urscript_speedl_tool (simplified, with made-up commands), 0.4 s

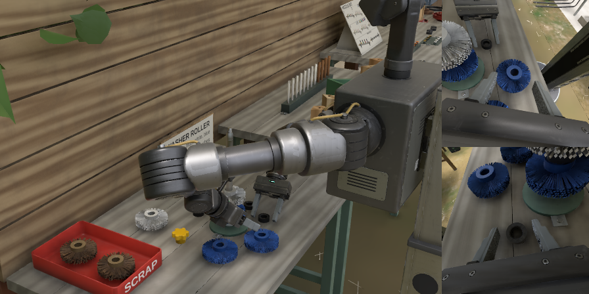R 137 897 1496, -31 65 -70, -91 0 41, 60. L 73 807 1317, 62 64 45, 59 0 -81, 66. Camera 914, 0 41 91, 100 0 0

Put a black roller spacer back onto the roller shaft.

right: speedl(in_tool([0.000, 0.000, -0.001, 0.00, 0.00, 0.00]), a=5)
right: rq_move(255)
left: speedl(in_tool([0.000, 0.000, 0.000, 0.00, 0.00, 0.00]), a=5)
left: rq_move(103)
